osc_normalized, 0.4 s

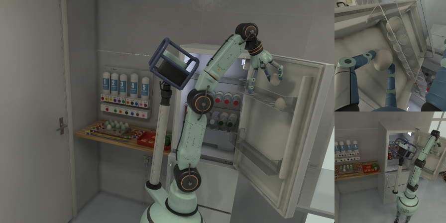R 326 -105 748, 59 -20 -78, -16 92 -36, 96, tips 0 -44 147, 97 56 127, -8 8 148. Base. Camera -654 -833 925, 49 81 -31, 86 -50 7

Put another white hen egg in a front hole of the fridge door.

[0.064, 0.014, -0.249, 0.070, 0.243, -0.001, -0.14, 0.000, 0.000, 0.000, 0.000, 0.000, 0.000, 0.000, 0.000, 0.000, 0.000, 0.000, 0.000]
